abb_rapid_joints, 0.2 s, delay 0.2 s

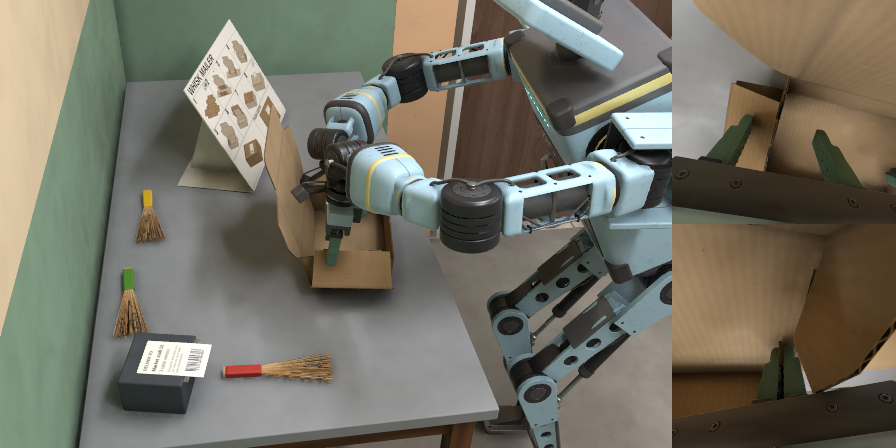R joints 100 19 -84 74 -92 102 -139, 496 -121 22, -38 -10 -92, 25 -97 0, 3. L joints 119 23 -100 86 84 -77 60, 581 105 97, 13 1 -99, -6 -100 -2, 71. Torso joints 385. Base. Camera 691 1309 1062, -8 -80 -60, -100 8 2
T_ROB_R: MoveAbsJ [99.5,19.2,-84.4,74.2,-92.3,101.9,-138.5], vmax, fine, tool0;
T_ROB_R: g_MoveTo 2.6;
T_ROB_L: MoveAbsJ [119.2,23.4,-100.0,85.7,84.1,-77.2,59.8], vmax, fine, tool0;
T_ROB_L: g_MoveTo 70.7;
Set_torso [385.2];
Set_base [0.0,0.0,0.0];

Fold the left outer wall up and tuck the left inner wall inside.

T_ROB_R: MoveAbsJ [99.0,19.2,-84.2,73.6,-91.7,101.7,-139.4], vmax, fine, tool0;
T_ROB_R: g_MoveTo 3.8;
T_ROB_L: MoveAbsJ [118.1,24.8,-100.5,89.0,82.5,-76.3,62.1], vmax, fine, tool0;
T_ROB_L: g_MoveTo 63.2;
Set_base [0.0,-0.2,0.0];
